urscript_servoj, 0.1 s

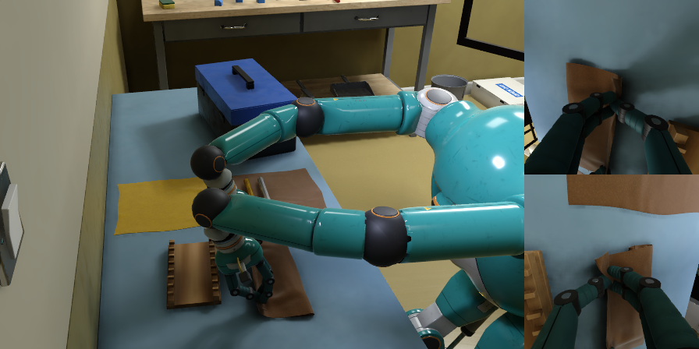R joints 120 34 -79 48 108 -105 -138, 582 -79 28, -36 0 -93, -93 0 36, 0, tips 0 -8 145, 12 2 147, -12 3 146. L joints 123 34 -87 44 -66 103 37, 593 91 31, -36 0 -93, 93 0 -36, 0, tips 0 7 145, 12 -2 147, -12 -2 146. Torso joints 337. Base. Camera 736 892 788, -16 -85 -51, -98 19 0
servoj([2.0895, 0.5907, -1.3759, 0.8368, 1.8849, -1.8353, -2.4145]) # right
rq_move(255) # right
set_thumb([0.000, -0.008, 0.145]) # right
set_index([0.012, 0.002, 0.147]) # right
set_middle([-0.012, 0.003, 0.146]) # right
servoj([2.1392, 0.5918, -1.5104, 0.7708, -1.1559, 1.8022, 0.6509]) # left
rq_move(255) # left
set_thumb([0.000, 0.007, 0.145]) # left
set_index([0.012, -0.002, 0.147]) # left
set_middle([-0.012, -0.002, 0.146]) # left
set_torso([0.337])
set_base([0.000, 0.000, 0.0000])

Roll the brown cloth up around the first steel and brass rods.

servoj([2.0910, 0.6026, -1.3740, 0.8628, 1.8779, -1.8219, -2.4018]) # right
set_thumb([0.000, 0.013, 0.134]) # right
set_index([0.012, -0.016, 0.137]) # right
set_middle([-0.012, -0.011, 0.139]) # right
servoj([2.1398, 0.6103, -1.5093, 0.8048, -1.1607, 1.7822, 0.6725]) # left
set_thumb([0.000, -0.014, 0.133]) # left
set_index([0.012, 0.015, 0.137]) # left
set_middle([-0.012, 0.013, 0.139]) # left
